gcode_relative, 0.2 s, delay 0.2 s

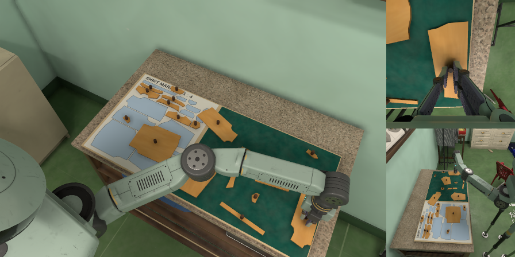R 665 -519 42, 0 0 -100, 8 -100 0, 11. Base. Camera 209 -412 1042, 44 33 -84, 59 -81 -2

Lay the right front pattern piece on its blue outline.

G91 G1 X0.9 Y12.1 Z17.5 A0.0 B0.0 C-1.5 S0.0
